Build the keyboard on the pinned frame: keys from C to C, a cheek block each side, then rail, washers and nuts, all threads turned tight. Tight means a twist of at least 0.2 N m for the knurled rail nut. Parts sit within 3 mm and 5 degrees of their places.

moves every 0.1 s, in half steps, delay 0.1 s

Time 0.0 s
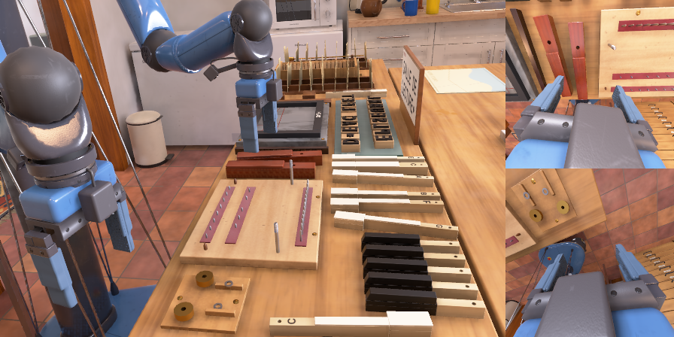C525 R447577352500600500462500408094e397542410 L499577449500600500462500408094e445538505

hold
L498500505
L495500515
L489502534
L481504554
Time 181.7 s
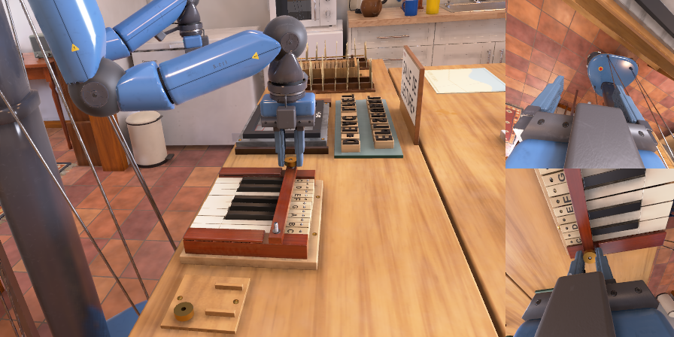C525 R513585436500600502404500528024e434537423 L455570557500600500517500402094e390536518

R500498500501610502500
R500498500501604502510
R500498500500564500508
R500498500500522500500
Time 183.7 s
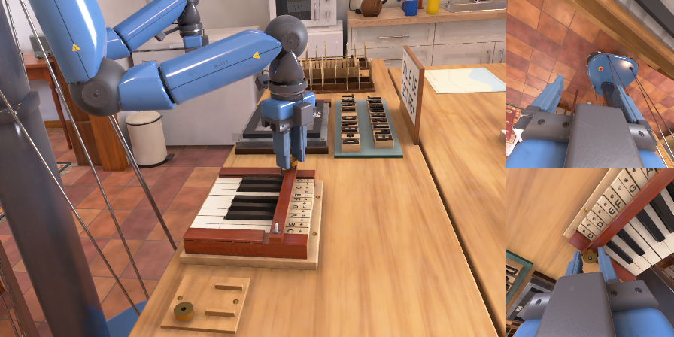C525 R513585436499600501431500427032e435537423 L455570557500600500517500402094e390536518

R500500500501390497500
R498500501500390500500
R500498500500390500500
R500498500500390500500
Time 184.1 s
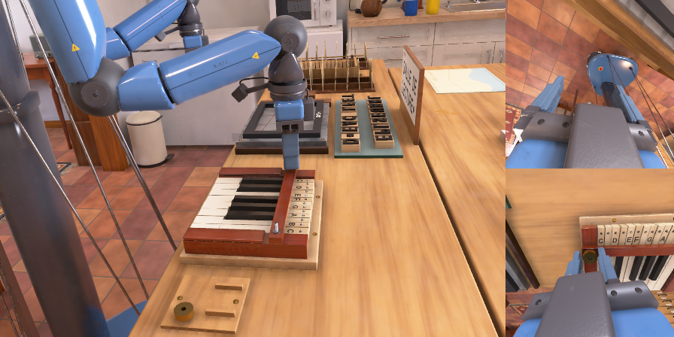C525 R513585436500600501507501400032e435537423 L455570557500600500517500402094e390536518

R500500500500390500500
R500500500499388498500
R500500500499390498500
R500500500500390500500
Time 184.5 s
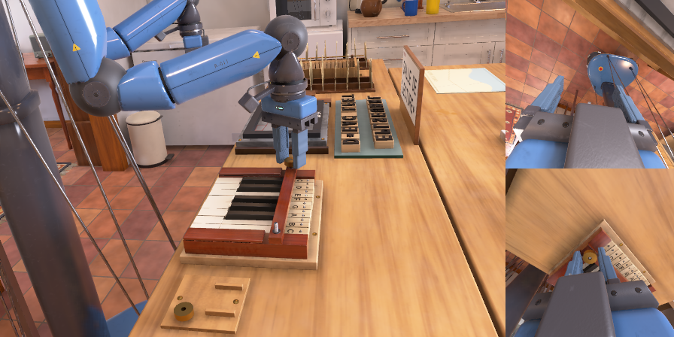C525 R513585436500600500579500439032e435537423 L455570557500600500517500402094e390536518

R500500500500390500500
R500498500500390500500
R500498500499390498500
R500500500501390497500
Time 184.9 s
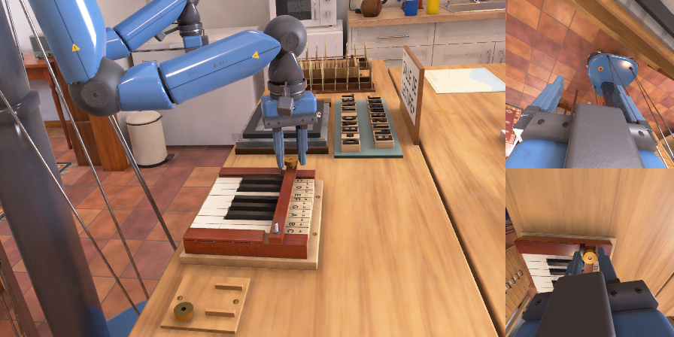C525 R513585436500600500598500518032e435537423 L455570557500600500517500402094e390536518

R500500500500390500500
R500500500500390500500
R500500500500390500500
R500500500499398498500
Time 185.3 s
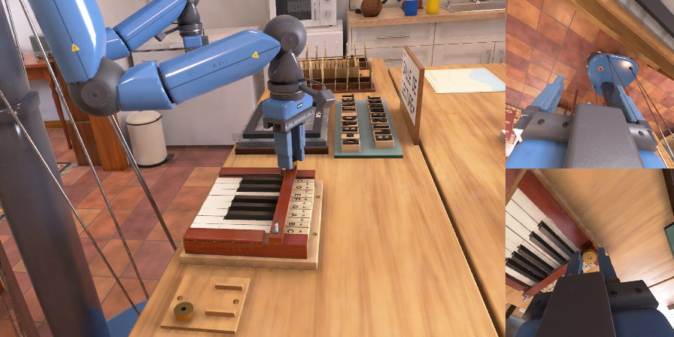C525 R513585436500600501553499585032e434537423 L455570557500600500517500402094e390536518

R500498500499436498500
hold
R498500501500496500500
R500500500500500500487
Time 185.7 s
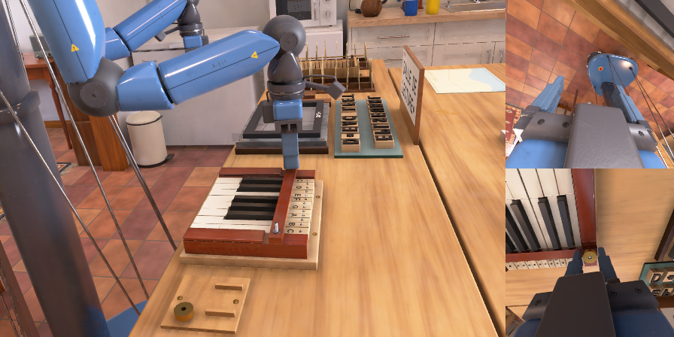C525 R513584436501600500507499600032e434537423 L455570557500600500517500402094e390536518

R500500500
hold
R500502500
hold
hold
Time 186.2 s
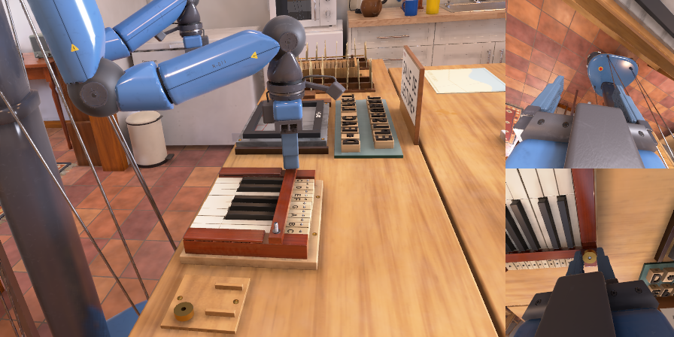C525 R513585436501600500507500600026e434537423 L455570557500600500517500402094e390536518

hold
hold
R500500500501546502500
R500500500501592502500
R500500500500608500500
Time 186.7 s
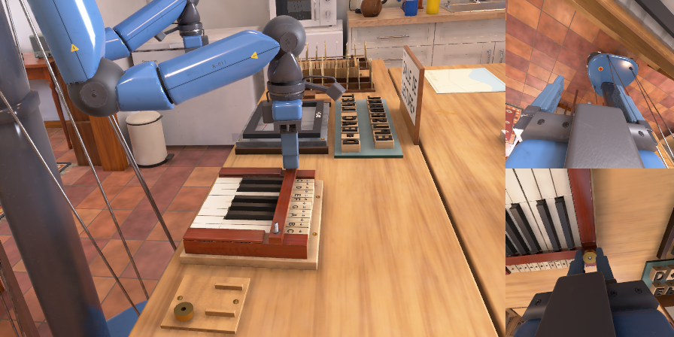C525 R513585436501600500520500598025e434537423 L455570557500600500517500402094e390536518

R500500500500610500500
R500500500500610500500
R500500500500610500500
R500500500500610500500
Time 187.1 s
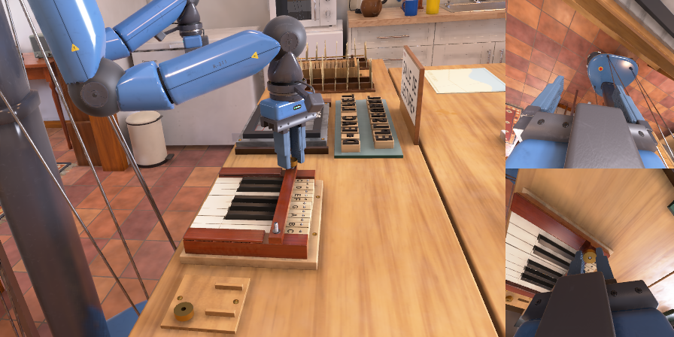C525 R513585435500600500586500551025e434537423 L455570557500600500517500402094e390536518

R500500500500610500500
R500500500501610502500
R500500500501610502500
R500500500500610500500
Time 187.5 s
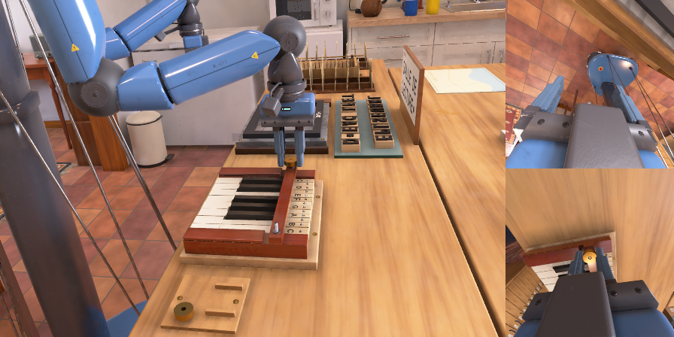C525 R513585435500600500596500471025e434537423 L455570557500600500517500402094e390536518

R500500500500610500500
R500500500501610502500
R500500500501610502500
R500500500500610500500
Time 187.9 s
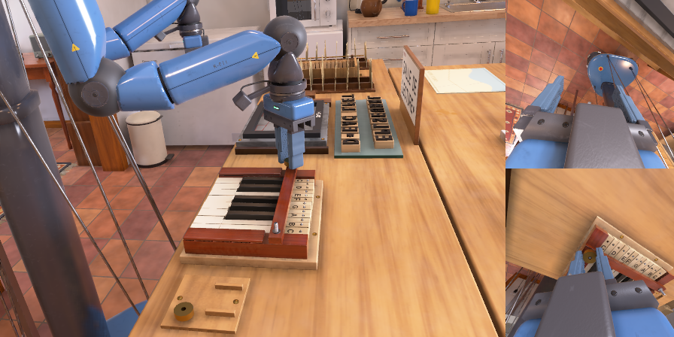C525 R513585436500600500543500410025e435537423 L455570557500600500517500402094e390536518

R500500500500610500500
R500500500500610500500
R500500500500610500500
R502500499501610502500
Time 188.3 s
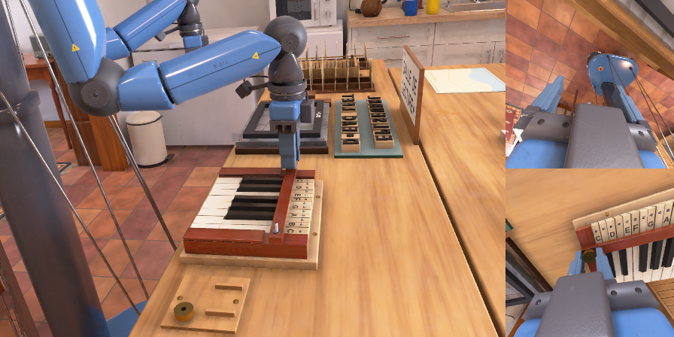C525 R512585436500600501463500407025e435537423 L455570557500600500517500402094e390536518

R502500499501610502500
R502500499500612500500
R500498500500612500500
R500498500500610500500
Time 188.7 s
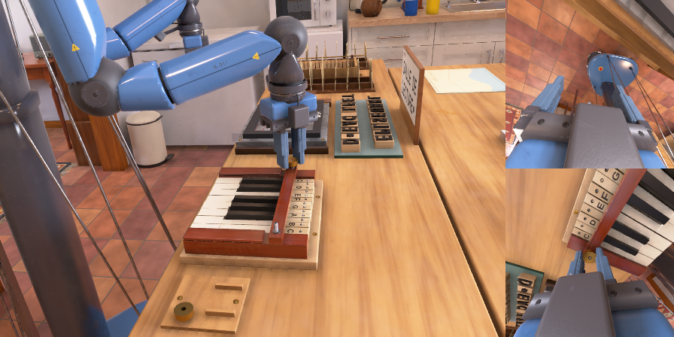C525 R513585436499600502406500466025e435537423 L455570557500600500517500402094e390536518

R500498500500610500500
R500498500498610501500
R500498500501610502500
R500498500501610502500
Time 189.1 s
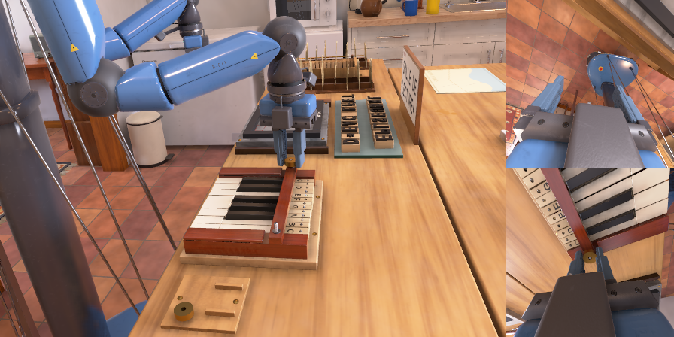C525 R513585436501600501411500547025e434537423 L455570557500600500517500402094e390536518

R500498500501602502510
R500498500500564500507
R500498500500522500500
hold
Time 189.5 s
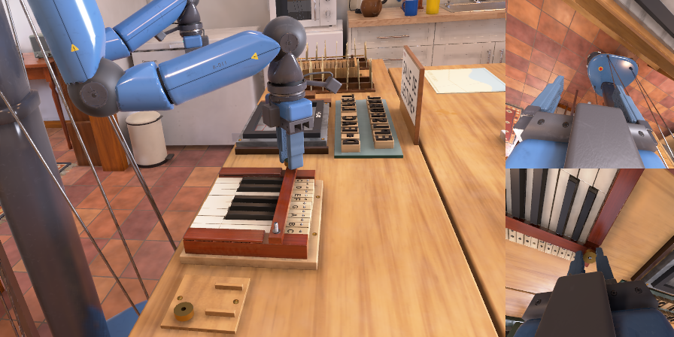C525 R513585436501600501461499592025e434537423 L455570557500600500517500402094e390536518

hold
hold
R499500498500492500500
R499500498500454500500
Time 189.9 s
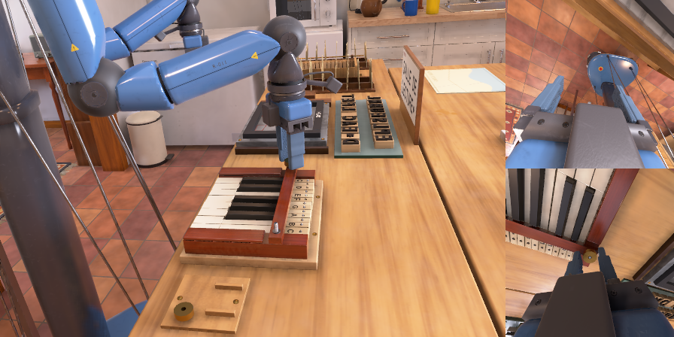C525 R513585436501600501462499593032e434537423 L455570557500600500517500402094e390536518

R498500501500412500500
R498500501500394500500
R500500500499390498500
R500500500499390498500
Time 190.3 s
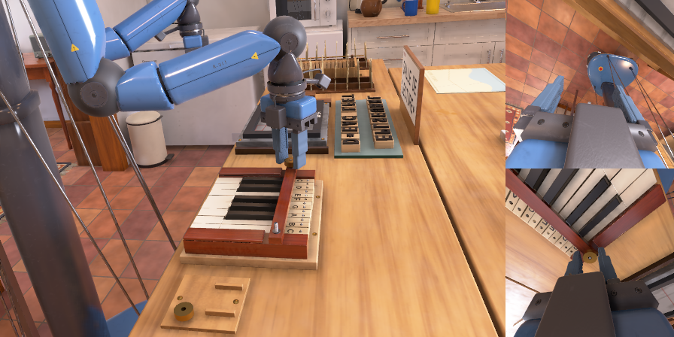C525 R513585436500600501420499559032e434537423 L455570557500600500517500402094e390536518

R500500500500390500500
R500500500500390500500
R500498500500390500500
R500498500500390500500
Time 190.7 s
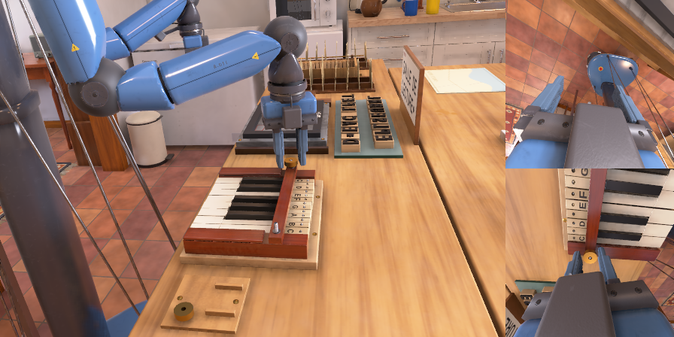C525 R513585436500600501402500480032e435537423 L455570557500600500517500402094e390536518

R500500500500390500500
R500500500500390500500
R500500500502390499500
R500500500501390497500
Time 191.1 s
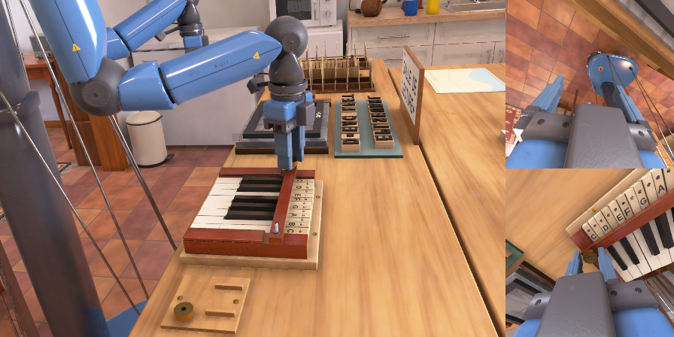C525 R513585436499600501449500414032e435537423 L455570557500600500517500402094e390536518

R499500498499390498500
R500498500500390500500
R500498500500390500500
R500500500499390498500
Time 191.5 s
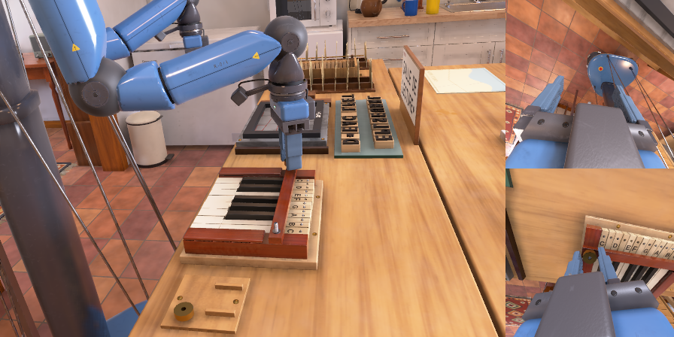C525 R513585436499600501529501404032e435537423 L455570557500600500517500402094e390536518

R498500501499390498500
R500500500500390500500
R500500500500390500500
R500500500499390498500
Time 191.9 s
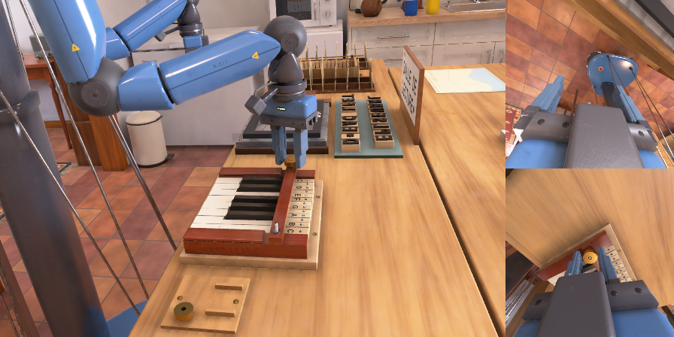C525 R513585436500600500590500457032e435537423 L455570557500600500517500402094e390536518

R500500500499390498500
R500498500500390500500
R500498500500390500500
R500500500500390500500
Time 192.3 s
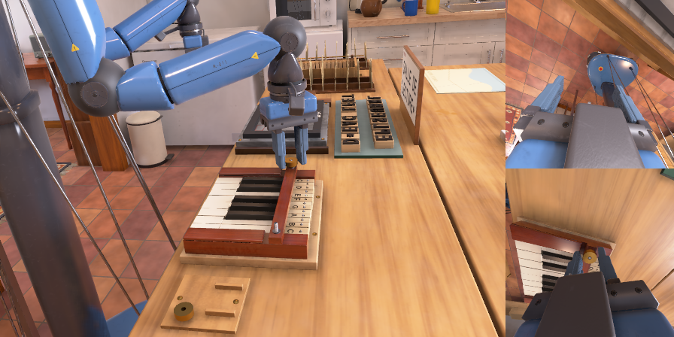C525 R513585436500600500592500538032e434537423 L455570557500600500517500402094e390536518

R500500500499390498500
R500500500501390497500
R498500501500396500500
R500500500500436500500
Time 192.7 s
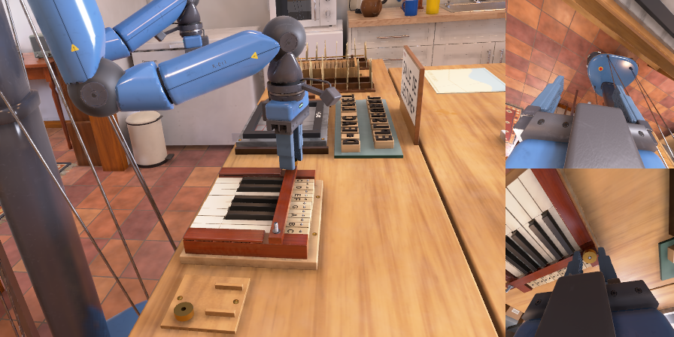C525 R513585436501600501534499594032e434537423 L455570557500600500517500402094e390536518

R500498500500478500500
hold
R500500500500500500487
hold
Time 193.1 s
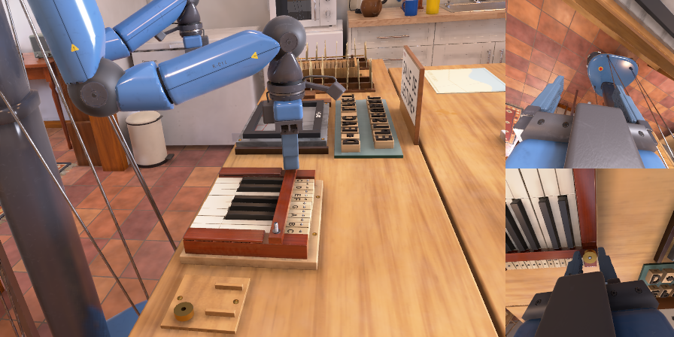C525 R513585436501600501505499600032e434537423 L455570557500600500517500402094e390536518

hold
R500500500
hold
hold
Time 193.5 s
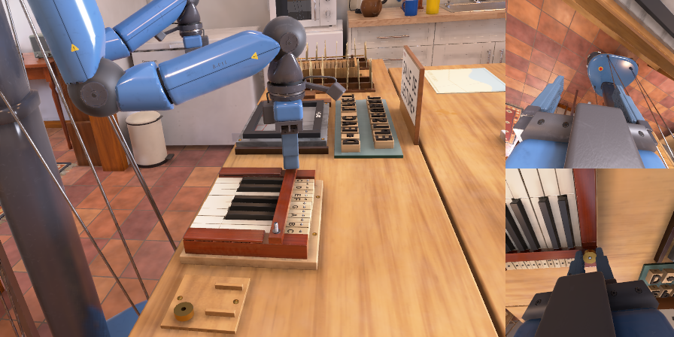C525 R513585436501600501505499600025e434537423 L455570557500600500517500402094e390536518

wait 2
R500500500500546500500
R500500500500594500500
R500500500500610500500
R500500500500610500500
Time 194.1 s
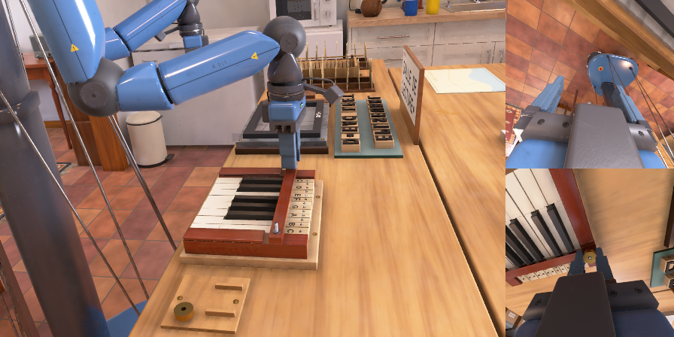C525 R513585436501600501539499592024e434537423 L455570557500600500517500402094e390536518

R500500500501610502500
R500500500501610502500
R500500500500610500500
R500500500500610500500
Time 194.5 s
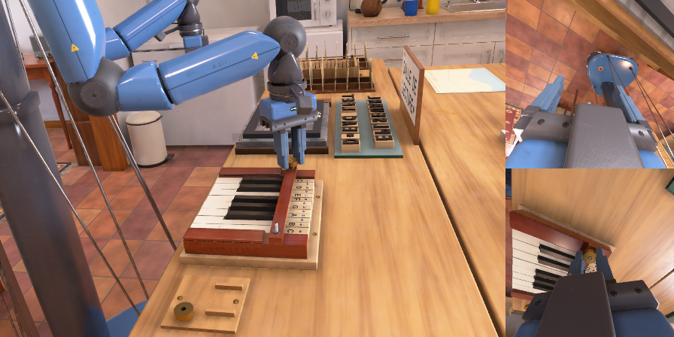C525 R513585436500600500594500533024e434537423 L455570557500600500517500402094e390536518

R500500500501610502500
R500500500501610502500
R500500500500610500500
R500500500500610500500
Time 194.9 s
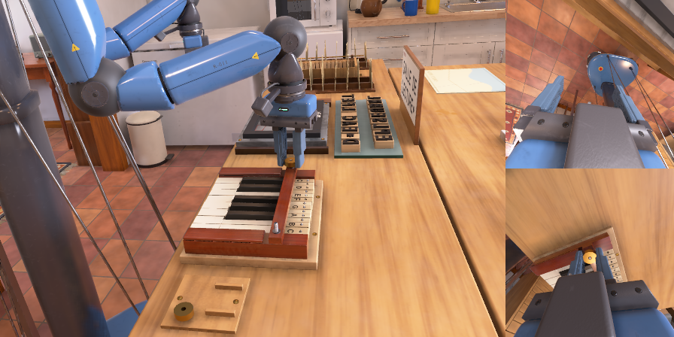C525 R513585436500600500588500452024e435537423 L455570557500600500517500402094e390536518

R500500500501610502500
R500500500501612502500
R500500500500610500500
R500500500500610500500
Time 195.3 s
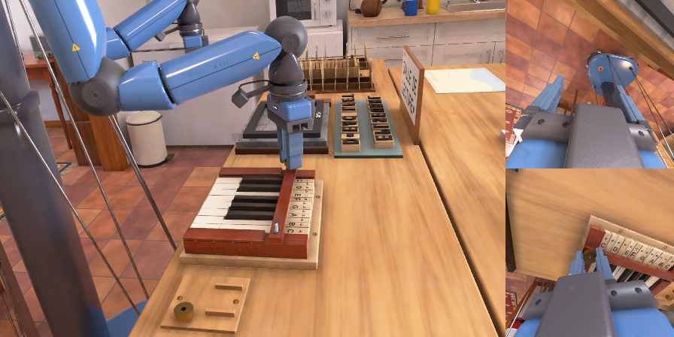C525 R513585436499600501524501403024e435537423 L455570557500600500517500402094e390536518

R500500500500610500500
R500500500501610502500
R500500500501610502500
R500500500500610500500
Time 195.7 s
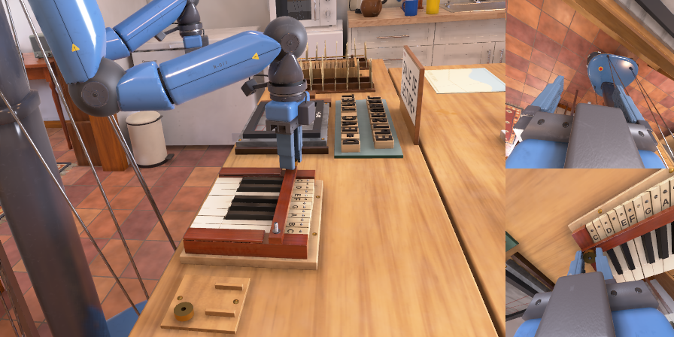C525 R513585436499600501444501417024e435537423 L455570557500600500517500402094e390536518

R500500500500612500500
R500498500500612500500
R500498500500610500500
R500498500501610502500
